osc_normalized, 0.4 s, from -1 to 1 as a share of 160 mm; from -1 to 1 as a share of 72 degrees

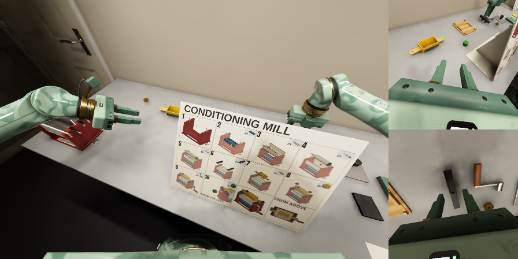R 527 -420 52, -1 0 -100, -37 -93 1, 44. L 512 209 158, 33 -76 -56, -92 -39 -1, 34. Base. Head 0 50. Camera 178 0 487, 64 0 -77, 0 -100 0

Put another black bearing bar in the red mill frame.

[-0.008, 0.000, -0.129, 0.000, 0.000, 0.000, 0.19, 0.000, 0.000, 0.000, 0.000, 0.000, 0.000, 0.38, 0.000, 0.000, 0.000, 0.000, 0.000]
